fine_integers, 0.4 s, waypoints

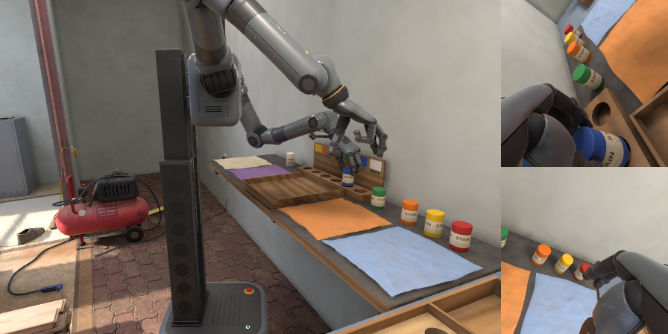R 442 -416 1056, 0 0 -100, 100 0 0, 96, tips 17 -13 122, 29 106 123, 6 107 125, -13 40 67. L 554 -7 895, 22 12 -97, -49 87 0, 36, tips 17 -18 124, 26 -72 125, 6 -71 124, -14 -42 56. Base. Camera 190 -1204 1218, -2 97 -25, 100 2 -1
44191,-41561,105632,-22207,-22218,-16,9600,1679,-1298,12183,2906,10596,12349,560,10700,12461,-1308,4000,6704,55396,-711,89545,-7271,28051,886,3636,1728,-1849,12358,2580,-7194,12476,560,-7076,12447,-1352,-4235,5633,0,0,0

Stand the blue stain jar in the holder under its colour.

44199,-41568,105625,-22208,-22220,-17,9600,1682,-1267,12195,2905,10593,12350,560,10697,12462,-1295,4002,6714,55394,-682,89326,-7266,28050,882,2135,1965,-3842,11953,2479,-6233,12270,560,-6240,12137,-1337,-4202,5668,-16,0,-1
